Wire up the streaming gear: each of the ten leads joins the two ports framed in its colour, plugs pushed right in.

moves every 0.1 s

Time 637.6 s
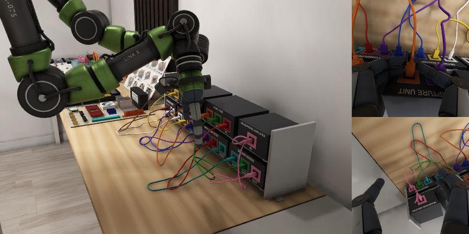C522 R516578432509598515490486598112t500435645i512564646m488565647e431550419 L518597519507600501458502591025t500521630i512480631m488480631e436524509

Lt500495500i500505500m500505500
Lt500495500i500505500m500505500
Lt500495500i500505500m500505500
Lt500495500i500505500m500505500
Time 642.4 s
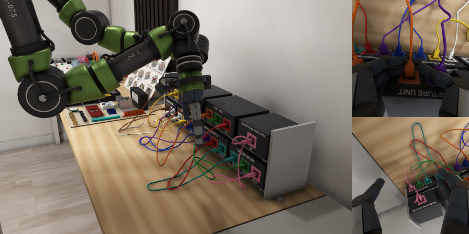C522 R516578432509598515490486598112t500435645i512564646m488565647e431550419 L517597519507600501458502591027t500523629i512479630m488478631e436524509

L492482499t500504502
L492474498t500499500
L492469497499499499500t500497499
L494469496498498498500t500496499
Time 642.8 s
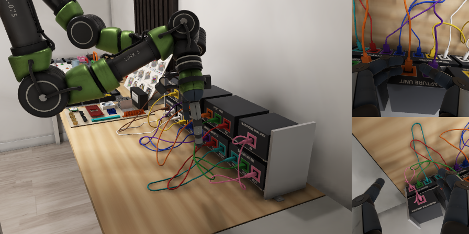C522 R516578432509598515490486598112t500435645i512564646m488565647e431550419 L515591518507600501458502591030t500526631i512479630m488478631e432528509

L495475497498498498500
L497483498
hold
L498496500
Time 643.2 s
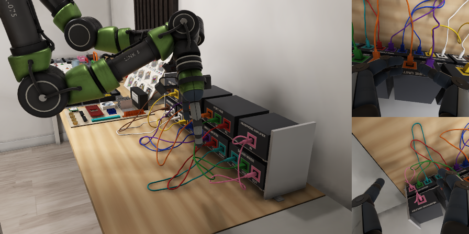C522 R516578432509598515490486598112t500435645i512564646m488565647e431550419 L514583517509600499456505590027t500522630i512479630m488478631e431529510

hold
hold
hold
R494498497500499498500 L493496499500503496500t500508500i500492500m500492500
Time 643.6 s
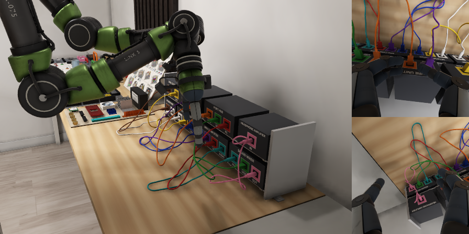C522 R516578432509598515490486598112t500435645i512564646m488565647e431550419 L514583517509600499456505590027t500522630i512478630m488478631e430529509

R488496492500498496500 L485493497501505493500t500517508i500484508m500484508
R479492484499498496500 L473488495502508489500t500515507
R470489478 L461484494503509488500
R465487473 L452483497504509488500
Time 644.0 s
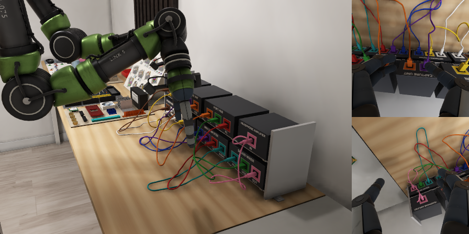C522 R509575426513598515487487598112t500435645i512564646m488565647e423551417 L506579515521598500466508594058t500538637i512463638m488463638e418538509

R463487471 L447485502504508490500
R465488472499500499500 L446488507503506493500
R469490475 L446491509503505495500
R474492480 L450492509502504496500
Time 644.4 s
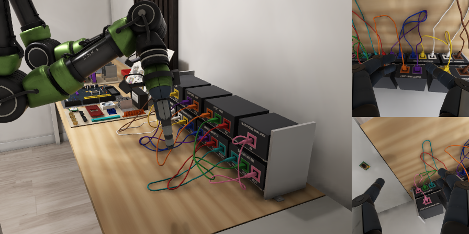C522 R498571417514598514487488598112t500435645i512564646m488565647e412551414 L488575517530595502473506596058t500538637i512463638m488463639e397547511

R480493485 L455493508501503496500
R488495491 L464494507501503497500
R494497496500499500500 L472496505501502497500
R498499499 L483498503
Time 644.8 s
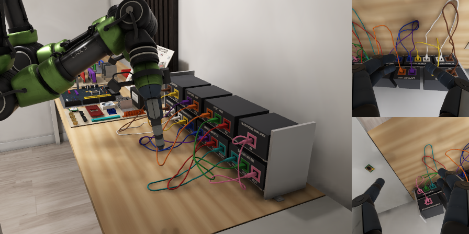C522 R494570414514598514487488598112t500435645i512564646m488565647e407551414 L477573519534594502477506597058t500538637i512463638m488463639e382550513

hold
hold
hold
hold
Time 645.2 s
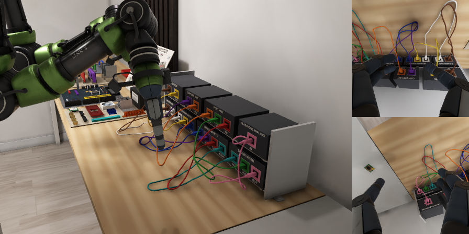C522 R494570414513598514486488598112t500435645i512564646m488565647e407551414 L475573519535594502477506597058t500538637i512463638m488463639e380551513

hold
hold
hold
hold
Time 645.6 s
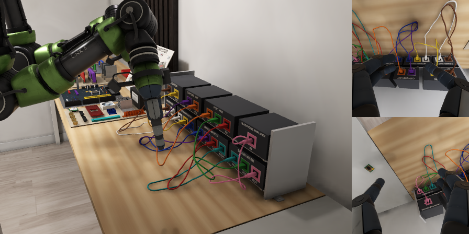C522 R494570414513598514486488598112t500435645i512564646m488565647e407551414 L475573519535594502477506597058t500538637i512463638m488463639e380551513

hold
hold
hold
hold
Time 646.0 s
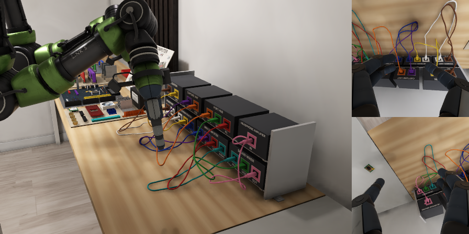C522 R494570414513598514486488598112t500435645i512564646m488565647e407551414 L475573519535594502477506597058t500538637i512463638m488463639e380551513

done
